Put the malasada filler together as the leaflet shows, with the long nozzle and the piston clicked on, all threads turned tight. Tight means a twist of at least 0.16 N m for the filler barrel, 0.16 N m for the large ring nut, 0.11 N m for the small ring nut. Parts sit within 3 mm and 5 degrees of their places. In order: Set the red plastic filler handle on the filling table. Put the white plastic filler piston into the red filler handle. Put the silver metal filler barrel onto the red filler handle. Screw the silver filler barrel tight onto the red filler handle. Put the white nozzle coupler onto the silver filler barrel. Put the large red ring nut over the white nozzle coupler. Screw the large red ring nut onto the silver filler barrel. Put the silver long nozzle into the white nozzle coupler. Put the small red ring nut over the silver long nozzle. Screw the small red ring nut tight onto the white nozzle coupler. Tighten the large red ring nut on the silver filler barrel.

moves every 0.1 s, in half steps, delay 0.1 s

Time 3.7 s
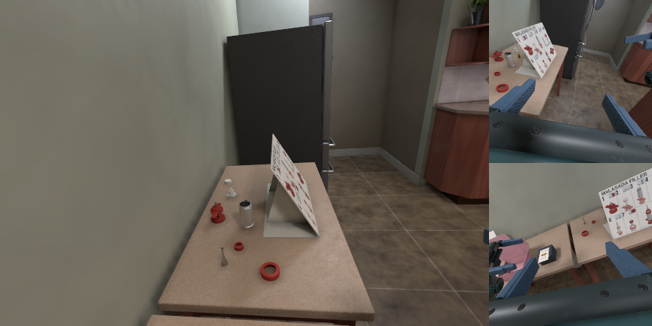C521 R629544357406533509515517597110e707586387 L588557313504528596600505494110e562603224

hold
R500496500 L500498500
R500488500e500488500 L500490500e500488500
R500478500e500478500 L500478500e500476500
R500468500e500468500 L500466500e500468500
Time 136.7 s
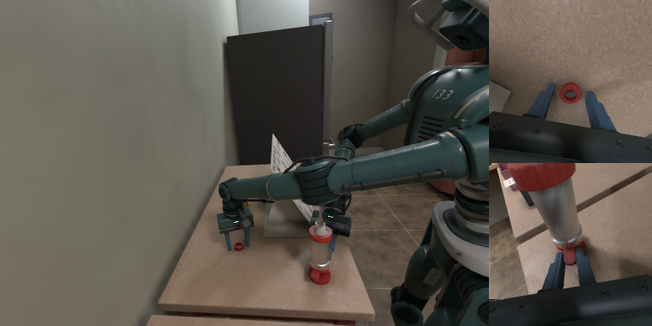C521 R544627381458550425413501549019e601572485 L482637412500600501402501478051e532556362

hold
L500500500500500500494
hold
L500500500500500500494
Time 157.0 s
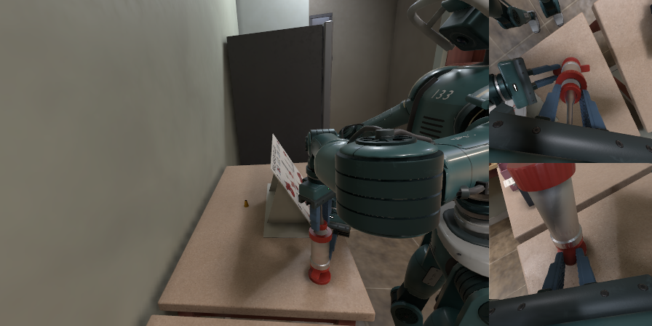C521 R544627381458550425413501549019e600572485 L539595377500600501421501439031e530527302

L500502502500534500500
L500502500500526502500
hold
hold
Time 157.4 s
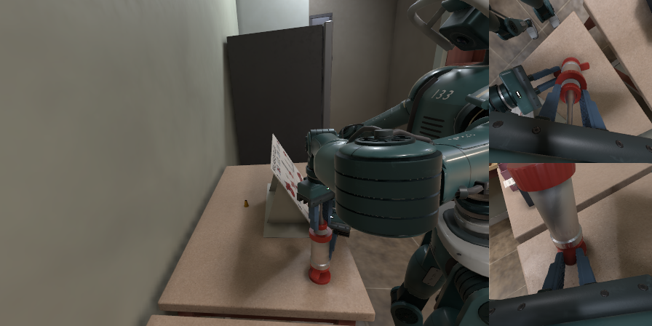C521 R544627381457550425413501550019e601572485 L539595377500600500412500453031e530527302

L498502500500500500500
hold
L500502500500506500500
L500502502500534500500
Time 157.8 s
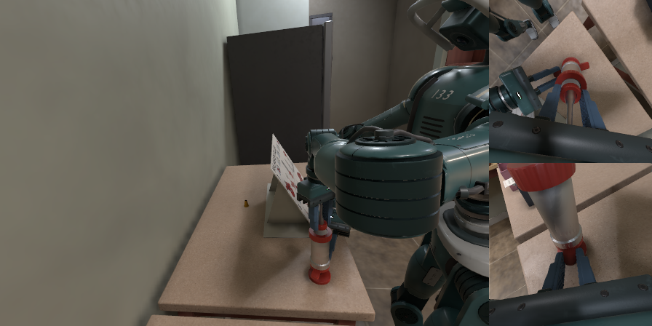C521 R544627381458550425413501550019e600572485 L539595377500600500412500453031e530527302

L500502502500556502500e498494504
L500502500500542502500
hold
hold
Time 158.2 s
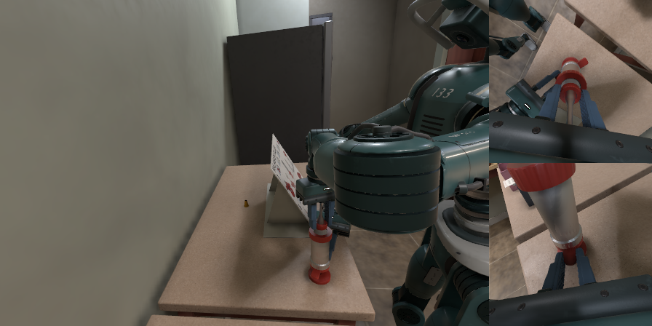C521 R544627381457550425413500549019e601572484 L539595377500600500402500480031e530527303

L500502500500500500500
hold
L500502500500500500510
hold
hold
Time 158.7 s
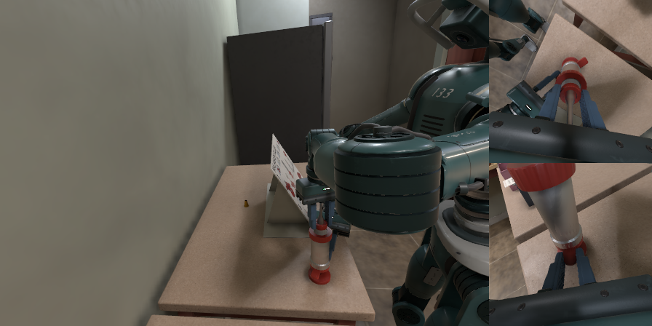C521 R544627381457550425413500549019e601572485 L539595377500600500402500482036e530527303

hold
L500500500500492500500
L500498500500454500500
L498496500500412500500
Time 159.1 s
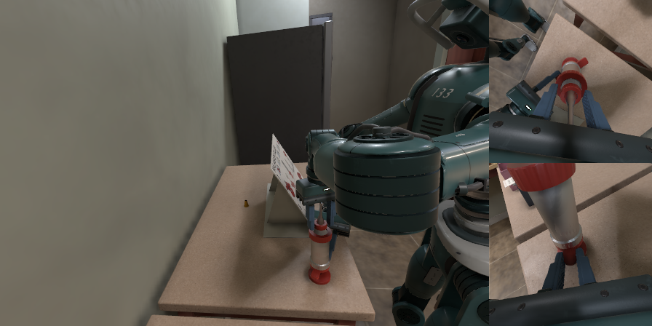C521 R544627381458550425413501549019e600572484 L539595377500600500402500479041e530527303

L500498500500394500500e500498502
L500500500500392500500
L500500500500392500500
L500500500500392500500
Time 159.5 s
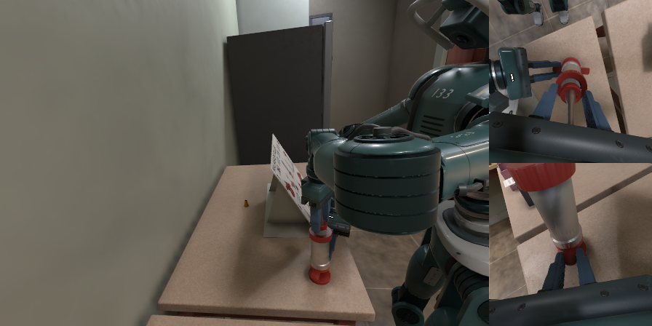C521 R544627381458550425413501549019e600572485 L539595377500600500442500419041e530527303

L500500500502392500500e502498496
L500500500502392500500
L500500500500392498500
L500500500500390498500
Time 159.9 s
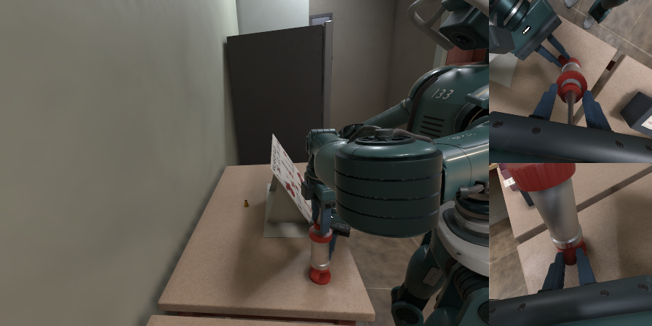C521 R544627381458550425413501549019e600572485 L539595377500600501521501402041e530527302

L500500500500390500500e500498500
L500500500500400500500
L500500500500438500500
L500500500
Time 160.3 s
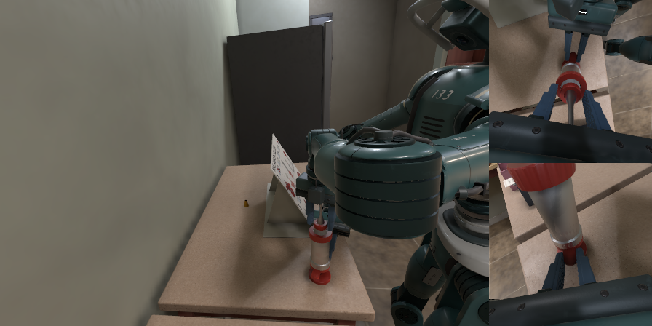C521 R544627381458550425413501549019e600572485 L539595377500600500585500448041e530528302

hold
L500500500500500500494
hold
hold
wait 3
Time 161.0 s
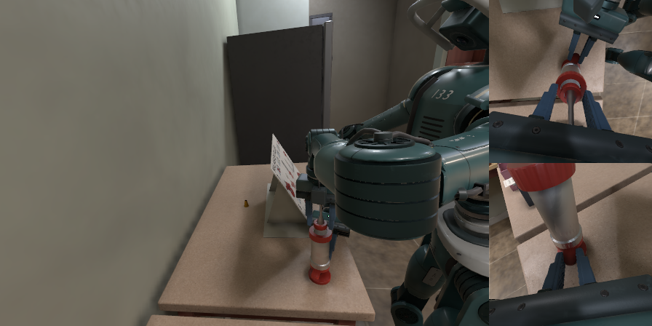C521 R544627381458550425413501549019e600572485 L539595377500600500590500456041e530528302

L500500500500500500494
hold
L500500500500500500494
hold
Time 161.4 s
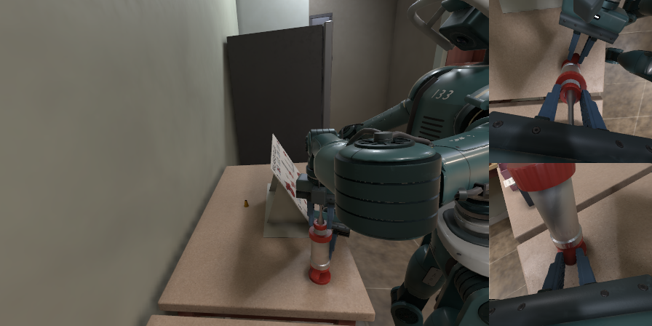C521 R544627381458550425413501549019e600572485 L539595377500600500590500456032e530528302

L500500500500506500500
L500500500500534500500
L500500500500558500500
L500500500500542500500
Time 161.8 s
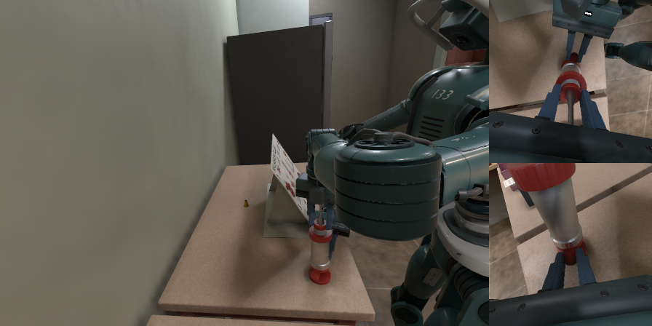C521 R544627381458550425413501549019e600572485 L539595377500600500581500441032e530528302

L500500500500514500500
hold
hold
L500500500500534500500e500492500
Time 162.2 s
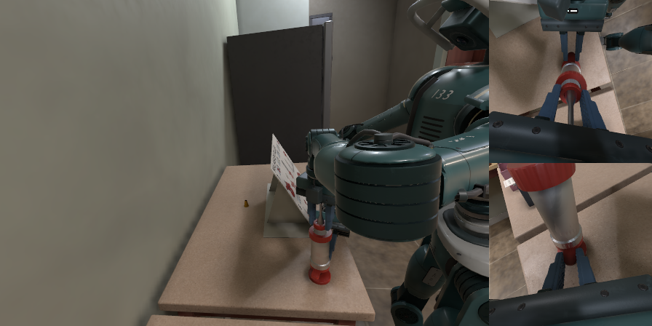C521 R544627381458550425413501549019e600572485 L539595377500600500573500431032e530528302

L500500500500566500500
L500500500500576500500
L500500500500572500500
L500500500500544500500
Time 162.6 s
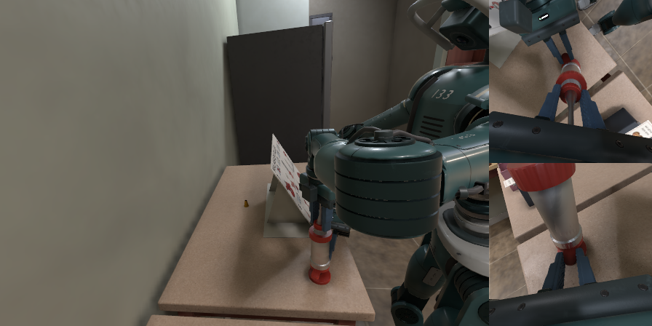C521 R544627381458550425413501549019e600572485 L539595377500600500534500406032e530528302

L500500500500516500500
hold
hold
L500500502500532500500
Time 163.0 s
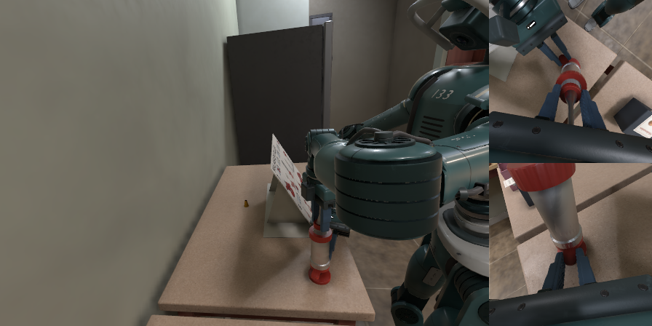C521 R544627381458550425413501549019e600572485 L539595377500600500521500402032e530528302

L500500502500566502500e498494504
L500500500500576502500
L500502500500572500500
L500502500500544500500
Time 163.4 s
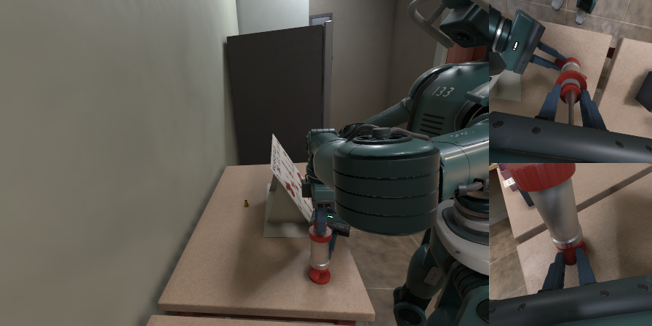C521 R544627381457550425413500549019e601571484 L539595377500600500475500403032e530527303

L500500500500516500500
hold
hold
L500500500500532500500
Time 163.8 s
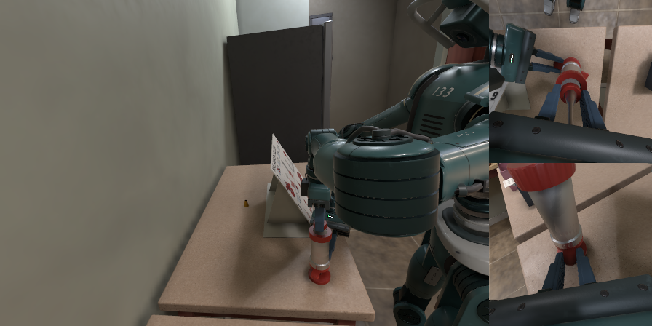C521 R544627381457550425413501549019e601572484 L539595377500600500462500408032e530527303

L500500500500566500500
L500500500500576500500
L500500500500572500500
L500500500500544500500
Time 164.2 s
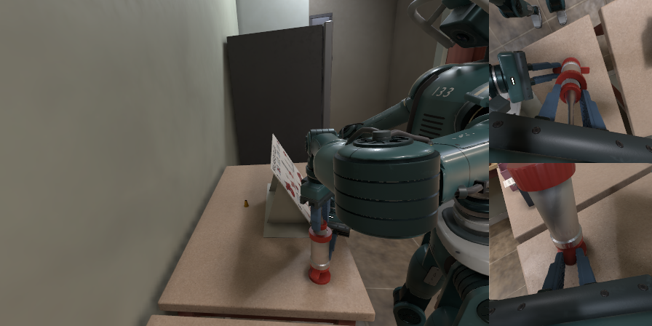C521 R544627381457550425413501549019e601572484 L539595377500600500424500434032e530528302

L500500500500514500500
hold
hold
L500500500500500500510
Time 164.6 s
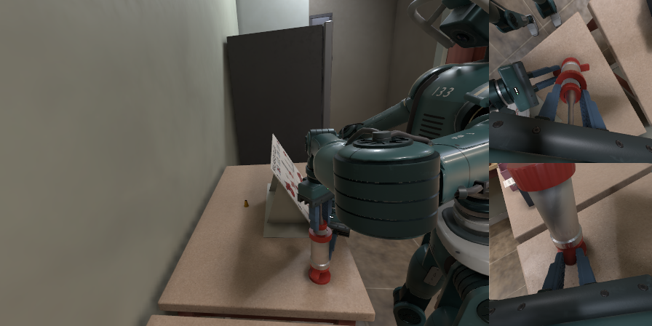C521 R544627381457550425413501549019e601572484 L539595377500600500417500445032e530528302

hold
hold
hold
L500500500500476500500
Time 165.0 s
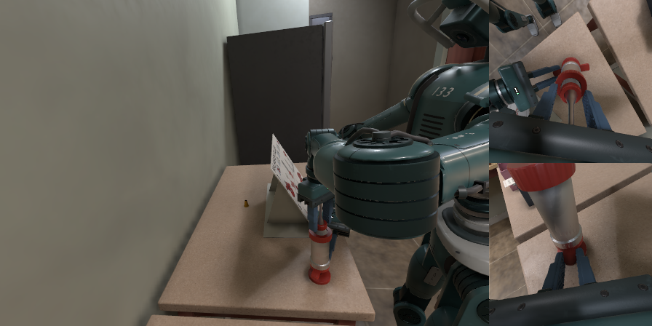C521 R544627381458550425413501549019e601571484 L539595377500600500417500445042e530528303

L500498500500432500500e500494500
L500498500500400500500
L500498500500392500500
L500500500500392500500
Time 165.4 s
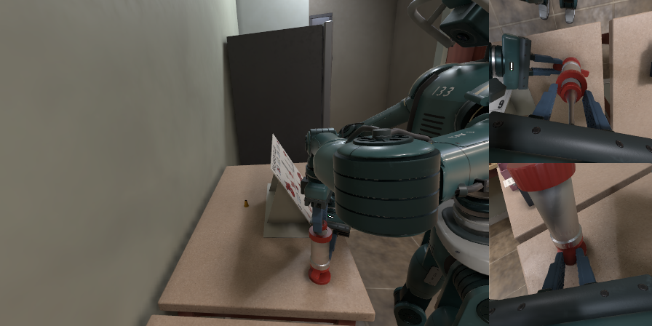C521 R544627381458550425413501549019e601571484 L539595377500600500458500409042e530527303

L500500500500392500500e500498500
L502500500502392500500
L502500500502392500500
L500500500500390500500
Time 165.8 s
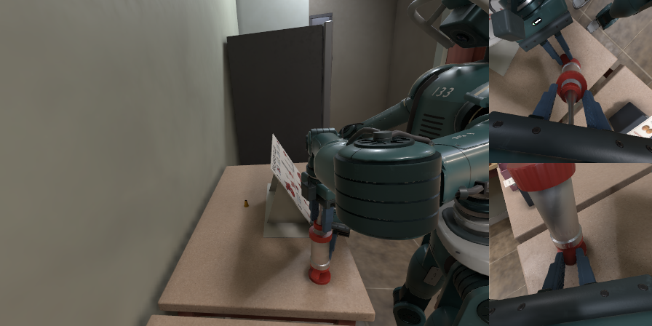C521 R544627381458550425413501549019e601572484 L539595377500600501539501408042e530528302

L498500500500390498500e500500500
L500500500500392498500
L500500500500392500500
L500500500500416500500
